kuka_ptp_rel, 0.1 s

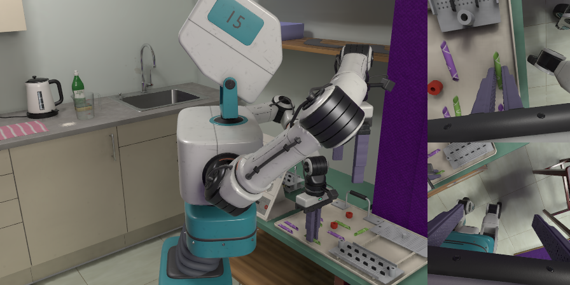R joints 144 36 -106 105 -44 97 -115, 342 -147 406, 0 0 -100, 0 -100 0, 128. L joints 90 40 -115 119 -103 69 23, 361 155 20, 0 0 -100, -85 -53 0, 12. Torso joints 379. Base. Camera -27 -1095 821, 5 94 -34, 100 -6 -2

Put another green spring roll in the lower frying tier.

R: PTP_REL {A1 0.04, A2 -0.01, A3 0.09, A4 -0.11, A5 0.05, A6 0.14, A7 -0.01}
L: PTP_REL {A1 1.82, A2 0.39, A3 0.41, A4 0.84, A5 1.81, A6 0.80, A7 0.00}
L: GRIP(10.9)
SET_torso({t1 -0.9})
